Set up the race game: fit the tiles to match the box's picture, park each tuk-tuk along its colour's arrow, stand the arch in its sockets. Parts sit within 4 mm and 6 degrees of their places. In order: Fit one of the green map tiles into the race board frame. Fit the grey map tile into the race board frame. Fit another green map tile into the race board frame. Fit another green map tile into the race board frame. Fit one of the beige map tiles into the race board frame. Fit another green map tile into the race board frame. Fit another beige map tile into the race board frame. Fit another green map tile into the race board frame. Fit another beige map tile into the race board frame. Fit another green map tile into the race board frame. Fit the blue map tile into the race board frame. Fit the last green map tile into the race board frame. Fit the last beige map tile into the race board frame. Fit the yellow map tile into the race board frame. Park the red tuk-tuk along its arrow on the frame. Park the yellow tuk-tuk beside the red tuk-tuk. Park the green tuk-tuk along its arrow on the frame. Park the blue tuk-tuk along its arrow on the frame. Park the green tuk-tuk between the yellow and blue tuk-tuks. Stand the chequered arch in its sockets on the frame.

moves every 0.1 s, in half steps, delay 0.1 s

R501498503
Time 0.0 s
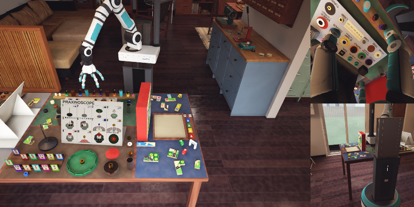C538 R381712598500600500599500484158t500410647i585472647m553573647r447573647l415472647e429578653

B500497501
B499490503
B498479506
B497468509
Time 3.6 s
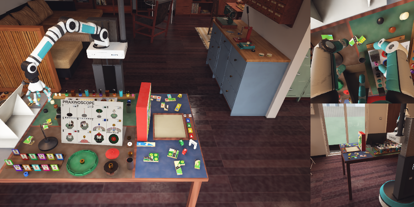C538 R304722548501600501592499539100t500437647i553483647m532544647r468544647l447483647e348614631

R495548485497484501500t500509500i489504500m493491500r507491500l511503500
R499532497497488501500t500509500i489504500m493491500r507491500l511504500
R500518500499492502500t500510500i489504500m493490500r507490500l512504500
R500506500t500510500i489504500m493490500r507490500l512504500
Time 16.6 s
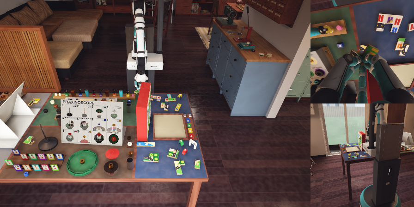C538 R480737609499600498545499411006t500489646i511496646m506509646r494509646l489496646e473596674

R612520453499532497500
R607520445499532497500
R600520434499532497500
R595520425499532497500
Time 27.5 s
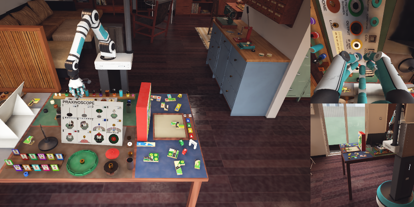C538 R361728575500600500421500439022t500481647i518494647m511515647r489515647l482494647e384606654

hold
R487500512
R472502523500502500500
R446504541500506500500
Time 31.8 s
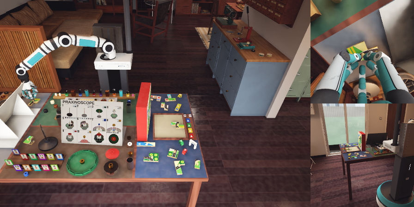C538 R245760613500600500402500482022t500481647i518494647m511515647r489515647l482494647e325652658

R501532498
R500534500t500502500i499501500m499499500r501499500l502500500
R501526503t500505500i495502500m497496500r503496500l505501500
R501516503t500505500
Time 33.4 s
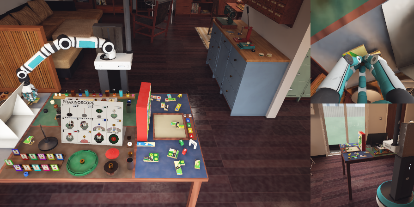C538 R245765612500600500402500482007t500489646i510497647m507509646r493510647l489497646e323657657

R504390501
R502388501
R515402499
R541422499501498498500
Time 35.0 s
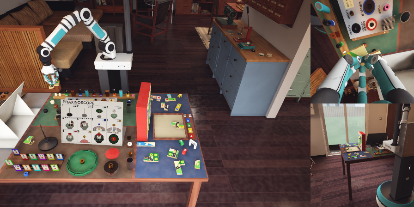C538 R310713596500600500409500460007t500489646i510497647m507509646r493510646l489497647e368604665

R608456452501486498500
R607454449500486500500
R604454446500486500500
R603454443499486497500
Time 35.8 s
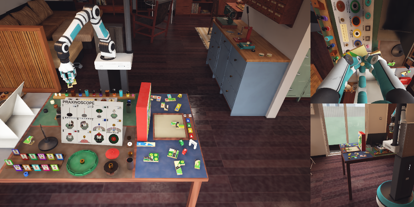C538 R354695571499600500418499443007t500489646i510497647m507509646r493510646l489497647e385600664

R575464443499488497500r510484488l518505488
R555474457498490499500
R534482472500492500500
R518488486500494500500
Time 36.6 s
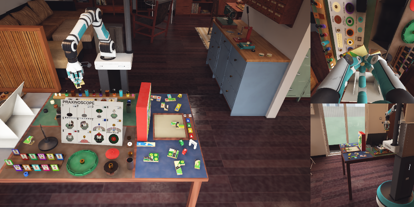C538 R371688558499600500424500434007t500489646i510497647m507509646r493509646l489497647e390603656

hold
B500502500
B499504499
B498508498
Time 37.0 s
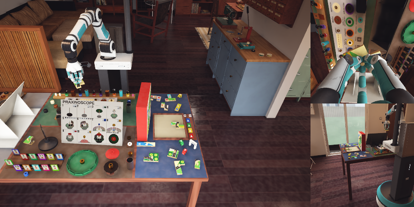C538 R371688558500600500424500434007t500489646i510497647m507509646r493509646l489497647e390603656

B496513498
B495518497
B494522496
B493526495
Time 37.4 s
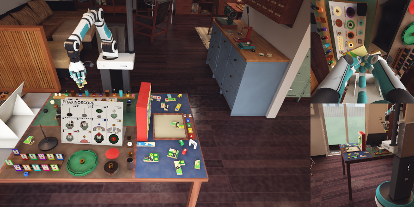C538 R376688560500600500424500435007t500489646i510497647m507509646r493509646l489497647e394603658

B492530495
B491534494
B490537493
B489541492
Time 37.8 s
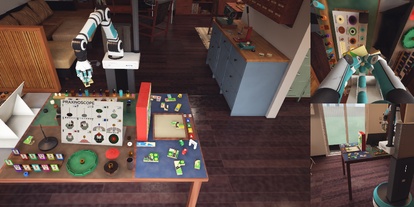C538 R387688564500600500423500436007t500489646i510497647m507509646r493509646l489497647e406603661

B488545492
B487548491
B487551491
B486554490
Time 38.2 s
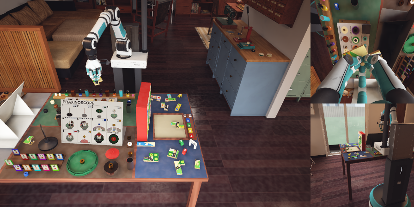C538 R402688570500600500421500438007t500489646i510497647m507509646r493509646l489497647e423603666

B485556490
B485558489
B485560489
B484562488
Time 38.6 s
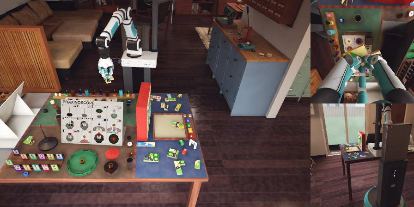C538 R422688576500600500419500441007t500489646i510497647m507509646r493509646l489497647e445603672

B483563488
B483564488
B483565489
Ri482506487m488486488l518505489 B483566488
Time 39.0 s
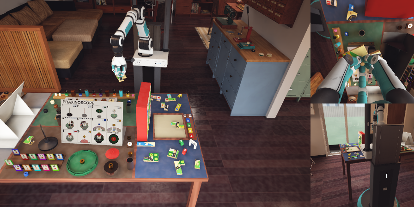C538 R444688583500600500417500444007t500489646i510497647m507509646r493509646l489497647e471603677

B483566488
R499498502 B483566488
B483565488
B483564488
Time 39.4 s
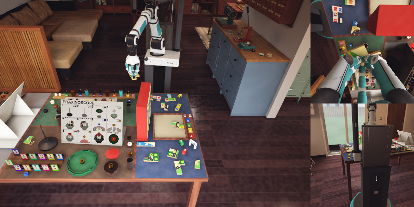C538 R468688588500600500415500447007t500489646i510497646m506509646r493509646l489496647e497603682

B483563488
B484562489
B484560489
B485558489
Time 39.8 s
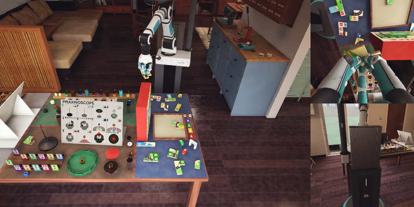C538 R490688593500600500414500450007t500489646i510497646m506509646r493509646l489496647e523603685

B485556490
B486554490
B487551491
B488548491
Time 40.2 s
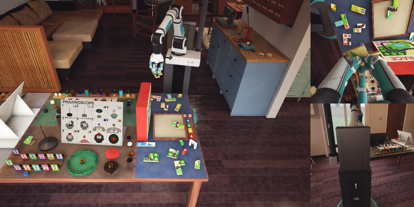C538 R510688597500600500412500452007t500489646i510497646m506509646r493509646l489496647e546603688

B488544492
B489541492
B490537493
Rt499512493i483505488m490486489l518506488 B491534494
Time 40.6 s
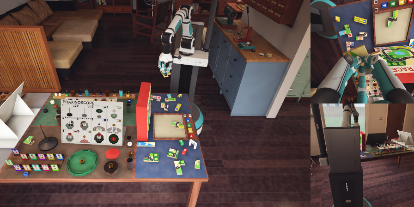C538 R525688599500600500411500454007t500489646i510497646m506509646r493509646l489496647e565603689

B492530495
B493525495
B494521496
B495517497
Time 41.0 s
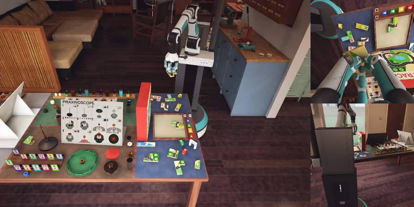C538 R536688600500600500410500456007t500489646i510497646m506509646r493509646l489497647e577603690

B496513498
B498508498
hold
B501503498
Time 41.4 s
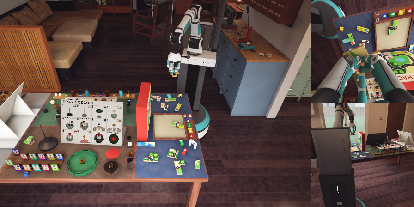C538 R540687601500600500410500456007t500489646i510497646m506509646r493509646l489497647e583603691

B502506495
B504511491
B506516487
B508521482
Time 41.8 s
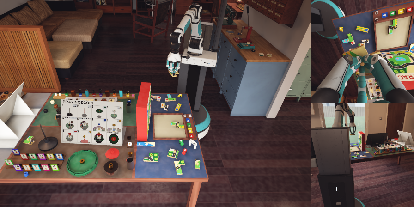C538 R539688600500600500409500458007t500489646i510497646m506509646r493509646l489497647e584603689

B510526478
B512530474
B514534470
B516538466
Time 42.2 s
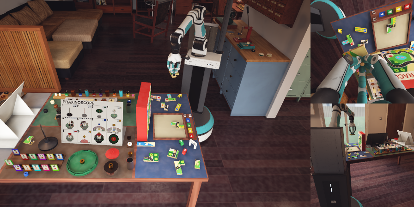C538 R540688598500600500407500464007t500489646i510497646m506509646r493509646l489497647e590603684

B518543463
B520547460
B521550456
B522553453
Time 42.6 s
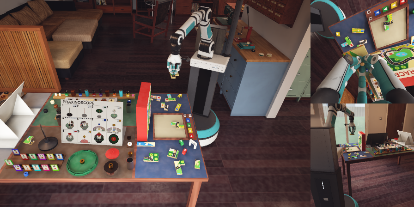C538 R539688593500600500403500475007t500489646i510497646m506509646r493509646l489497647e598603674

Rt499512493i483505489l519506487 B524556450
Rt499512493 B526559448
Rt499512493 B527561446
Rt499512493 B528564444
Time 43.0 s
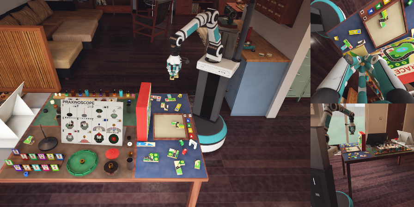C538 R538688589500600500401500490007t500489646i510497646m507509646r493509646l489497647e608603660

Rt499512493 B528566442
Rt499512493 B529567441
Rt499512493 B530568440
Rt499512493 B531569439
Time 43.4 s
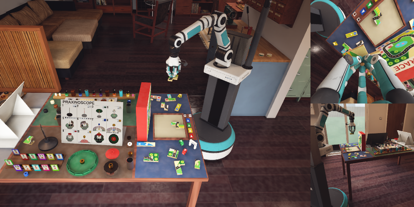C538 R536688583500600500400500507007t500489646i510497646m507509646r493509646l489497647e617603641

Rt499512493 B531570438
Rt499512493 B531570438
Rt499512493 B531569438
Rt499512493 B531569439
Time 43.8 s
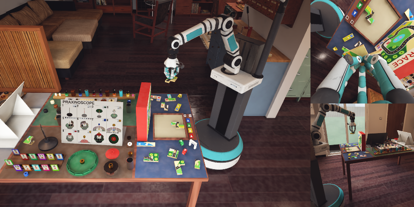C538 R532688577500600500403500525007t500489646i510497646m507509646r493509646l489497647e623603620

Rt499512493 B530568439
Rt499512493 B529567440
Rt498512493 B529566442
Rt498512493 B528565444
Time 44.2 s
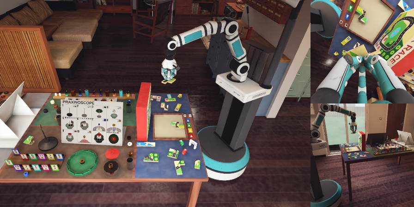C538 R528688573500600500409500542007t500489646i510497646m507509646r493509646l489497647e625603599

Rt498512493 B527562445
Rt498512493 B526559447
Rt498512493 B524557450
Rt498512493 B523554453
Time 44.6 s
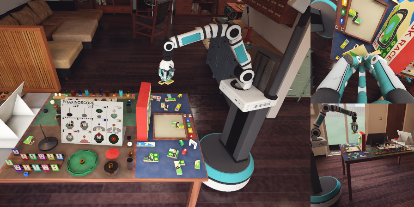C538 R523688569500600500417500556007t500489646i510497646m507509646r493509646l489497647e623603579

Rt498512493 B521551455
Rt498512493 B520547458
Rt498512493 B518544462
Rt498512493 B516539466
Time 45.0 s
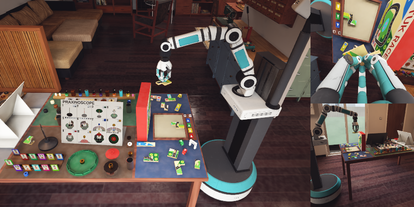C538 R519688567500600500425500566007t500489646i510497646m507509646r493509646l489497647e619603563

Rt498512493 B514535469
Rt498512493 B513531473
Rt498512493 B511527477
Rt498512492 B509522481
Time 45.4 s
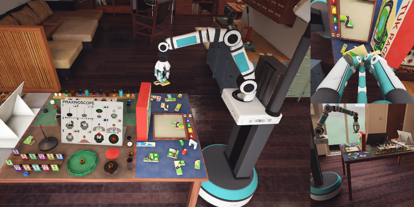C538 R516688566500600500431500573007t500489646i510497646m507509646r493509646l489497647e615603552

Rt498512492 B506517485
Rt498512493 B504512489
Rt498512493 B503507494
Rt498512493
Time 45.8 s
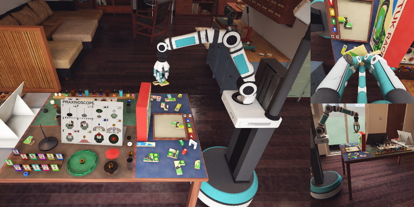C538 R515688565500600500434500575007t500489646i510497646m507509646r493509646l489496647e613603547

Rt498512493 B499503498
Rt498512493 B497507495
Rt498512493 B496513492
Rt498512493r511485488 B495518490
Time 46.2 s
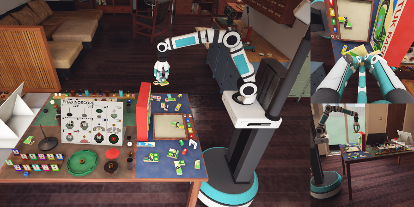C538 R516688565500600500435500576007t500489646i510497646m507509646r493509646l489496647e613603546

Rt498512493 B494523487
Rt498512493 B493527483
Rt498512493 B491531480
Rt498512493 B490535478
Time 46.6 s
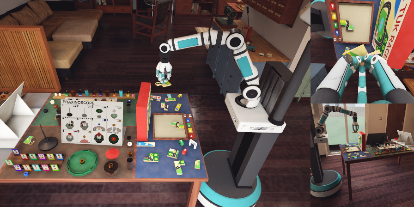C538 R520688562500600500438500579007t500489646i510497646m507509646r493509646l489497647e616603539

Rt498512493 B489539476
Rt498512493 B488543474
Rt498512493 B487547471
Rt498512493 B487551469
